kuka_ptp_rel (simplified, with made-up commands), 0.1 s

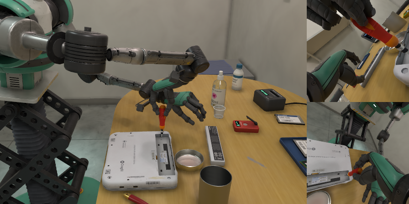R joints 96 35 -102 69 128 -94 -116, 490 -168 133, -1 1 -100, -83 56 2, 14, tips 15 31 124, 24 58 125, 7 63 125, -10 43 56, -22 42 51. L joints 32 2 -42 76 -6 -12 8, 618 -116 70, 68 -27 -69, -45 59 -67, 44, tips 15 -17 124, 23 -76 125, 6 -76 125, -10 -40 66, -22 -39 59. Torso joints 239. Camera 439 -1012 574, 2 90 -43, 100 -3 0

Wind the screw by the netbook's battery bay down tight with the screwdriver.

R: PTP_REL {A1 0.15, A2 -2.97, A3 -0.46, A4 -1.25, A5 -3.68, A6 -4.23, A7 -8.65}
R: GRIP(0.5)
L: GRIP(44.0)
